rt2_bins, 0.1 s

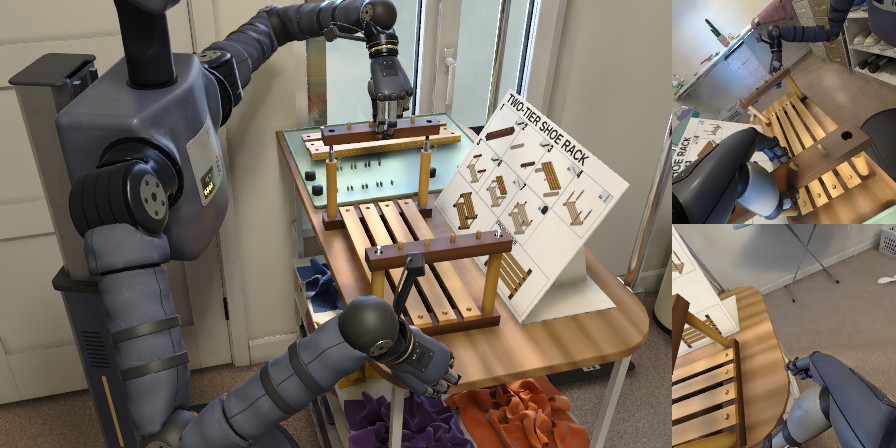R 481 -202 84, -19 73 -65, 89 -15 -43, 96, tips 15 -12 123, 21 106 124, 4 106 125, -13 107 122, -28 104 102. L 394 285 223, -3 2 -100, -34 94 2, 29, tips 15 -24 124, 24 -68 125, 7 -69 125, -10 -43 56, -22 -42 51. Base. Camera 459 -968 806, -10 83 -55, 99 12 -1

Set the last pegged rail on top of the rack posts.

0 128 128 128 128 128 128 0 128 128 128 128 128 128 128 128 128 128 128 128 128 128 128 128 128 128 128 128 128 216 128 128 128 128 128 128 128 128 128 128 128 128 128 128 128 128 128 128
